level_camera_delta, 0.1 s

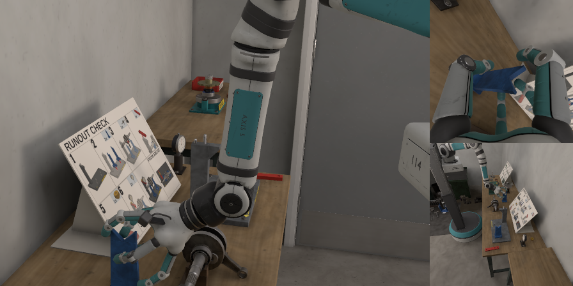R -155 546 884, -81 57 15, 18 0 98, 53, tips 0 -35 146, 52 -17 147, 20 28 146, -20 28 147, -71 -23 147. Base. Camera 657, 1 34 94, 100 -3 0

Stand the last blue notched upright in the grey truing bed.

R498501501500500500501t500500500i500500500m501500500r500500500l500500500 B500500500
